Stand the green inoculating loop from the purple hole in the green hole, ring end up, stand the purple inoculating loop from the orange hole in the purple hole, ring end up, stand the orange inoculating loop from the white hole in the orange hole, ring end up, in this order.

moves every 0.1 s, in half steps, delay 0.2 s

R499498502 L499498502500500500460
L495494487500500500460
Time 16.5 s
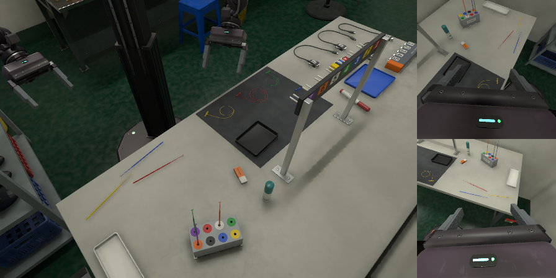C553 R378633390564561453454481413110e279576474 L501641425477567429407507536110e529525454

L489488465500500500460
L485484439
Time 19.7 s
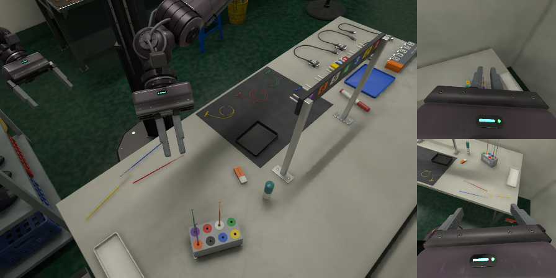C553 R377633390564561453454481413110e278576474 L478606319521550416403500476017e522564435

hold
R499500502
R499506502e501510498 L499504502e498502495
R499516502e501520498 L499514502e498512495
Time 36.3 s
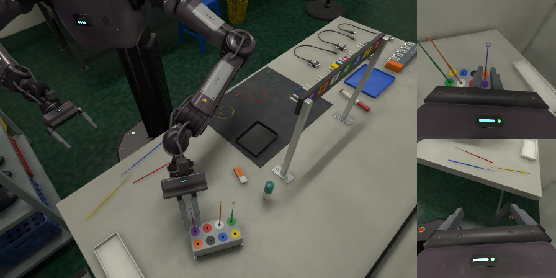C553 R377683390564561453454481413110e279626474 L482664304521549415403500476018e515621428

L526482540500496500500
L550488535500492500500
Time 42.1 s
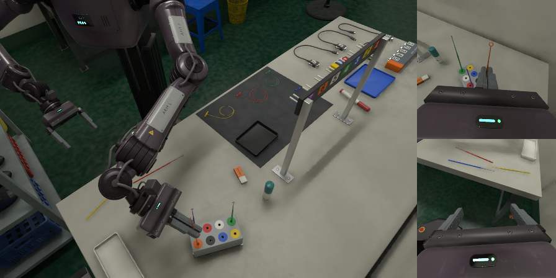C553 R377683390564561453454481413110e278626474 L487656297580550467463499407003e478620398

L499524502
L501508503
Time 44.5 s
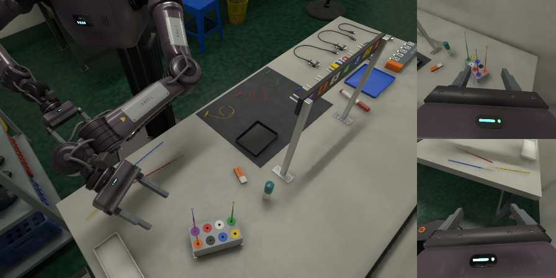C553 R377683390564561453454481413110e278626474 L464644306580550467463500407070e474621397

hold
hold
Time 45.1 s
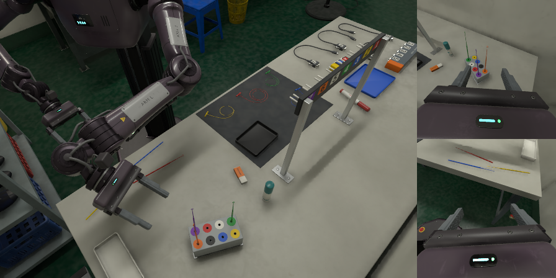C553 R377683390564561453454481413110e278626474 L465644306580550468463500407070e474621397

hold
hold
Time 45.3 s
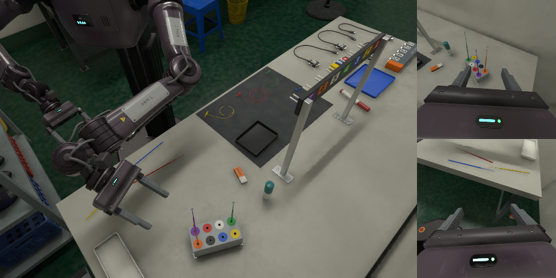C553 R377683390564561453454481413110e278626474 L465644306580550468463500407070e474621397

done
